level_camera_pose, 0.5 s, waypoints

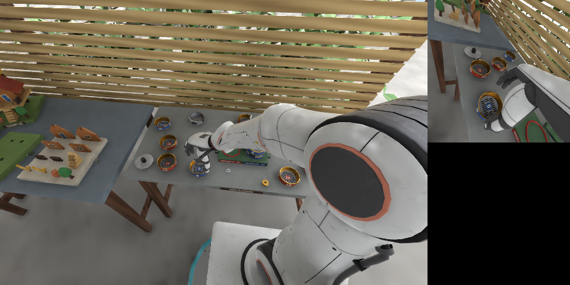R -73 662 433, -8 99 -6, -63 -1 78, 108, tips 21 2 177, 34 131 178, 9 131 178, -14 57 94, -30 56 85. Base. Camera 736, 0 77 63, 100 0 0
R482666358492599494437499578108t500500500i500500500m500500500r500500500l500500500 B500500500

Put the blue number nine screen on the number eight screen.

R482672358491599494437499578099t500504500i500495500m500495500
